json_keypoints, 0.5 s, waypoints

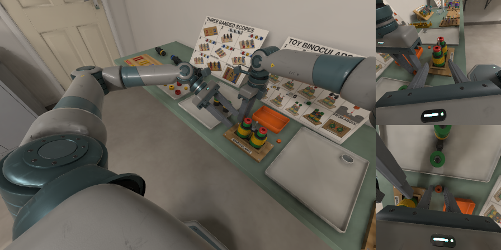R 657 147 22, 0 0 -100, 98 -19 0, 36. L 553 165 75, 9 -86 -50, -99 -10 0, 64. Base. Camera 118 51 495, 53 41 -74, 61 -79 0
{"right": {"points": [656.9, 147.1, 142.2, 629.5, 152.5, 22.2, 684.3, 141.8, 22.2]}, "left": {"points": [542.1, 268.7, 135.5, 511.4, 161.1, 75.1, 595.0, 169.8, 75.5]}, "base": [0.0, 0.0, 0.000]}

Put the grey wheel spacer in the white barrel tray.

{"right": {"points": [596.8, 106.2, 261.9, 569.2, 111.8, 141.9, 624.1, 101.2, 141.8]}, "left": {"points": [541.9, 268.6, 135.7, 511.3, 161.0, 75.2, 594.9, 169.8, 75.7]}, "base": [-0.1, 0.1, 0.000]}
